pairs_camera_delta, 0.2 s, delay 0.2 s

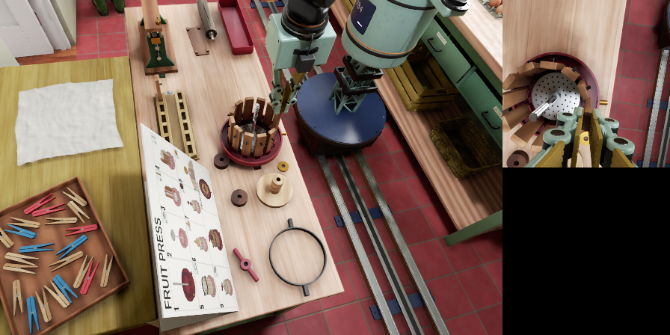R 78 -166 838, -10 48 87, 96 -17 21, 9. Camera 816, 11 -49 -87

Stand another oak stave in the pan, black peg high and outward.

position x=-2 y=+6 z=+9 rotation rx=-0.3 ry=-0.3 rz=+0.1 grip=-9
